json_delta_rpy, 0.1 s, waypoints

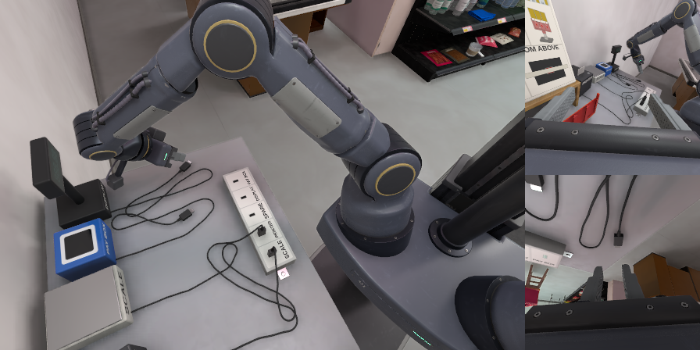R 272 -594 93, -58 -10 -81, 27 -96 -8, 28. L 431 100 283, 13 -98 -16, -97 -16 17, 110. Base. Camera 451 -147 649, -44 -37 -82, -70 71 5

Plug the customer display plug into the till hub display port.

{"right": {"position": {"x": 1.4, "y": -9.9, "z": -28.0}, "rotation": {"roll": -6.7, "pitch": 7.7, "yaw": -4.7}}, "left": {"position": {"x": 0.1, "y": 0.6, "z": -0.2}, "rotation": {"roll": 0.0, "pitch": -0.1, "yaw": 0.0}}, "base": {"forward": 0.5, "left": 0.0, "turn_left": 0.0}}
